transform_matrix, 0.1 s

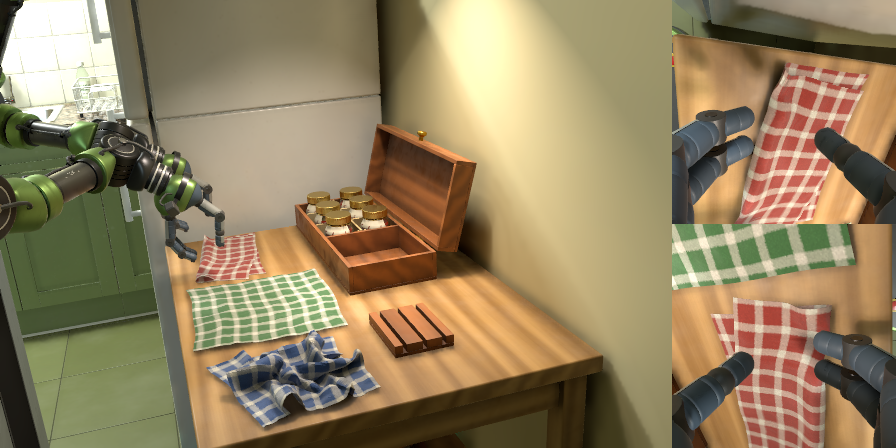R 345 23 67, 33 0 -94, -94 1 -33, 42, tips 0 -30 145, 12 29 146, -12 29 147. L 322 198 75, 34 7 -94, 92 16 35, 43, tips 0 31 146, 12 -29 147, -12 -29 147. Base. Camera 423 -1239 522, 14 93 -33, 98 -17 -7
right matrix: -0.006 -0.945 0.327 0.345 -1.000 0.007 0.001 0.023 -0.003 -0.327 -0.945 0.067; gripper: 0.042; thumb: 0.000 -0.030 0.145; index: 0.012 0.029 0.146; middle: -0.012 0.029 0.147
left matrix: -0.177 0.922 0.344 0.322 0.984 0.164 0.066 0.198 0.004 0.350 -0.937 0.075; gripper: 0.043; thumb: 0.000 0.031 0.146; index: 0.012 -0.029 0.147; middle: -0.012 -0.029 0.147
base: 0.000 0.000 0.000

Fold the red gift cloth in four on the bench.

right matrix: -0.067 -0.958 0.278 0.393 -0.998 0.064 -0.022 0.015 0.003 -0.279 -0.960 0.056; thumb: 0.000 -0.031 0.145; index: 0.012 0.029 0.147; middle: -0.012 0.030 0.147
left matrix: -0.177 0.922 0.343 0.322 0.984 0.164 0.066 0.198 0.004 0.350 -0.937 0.075
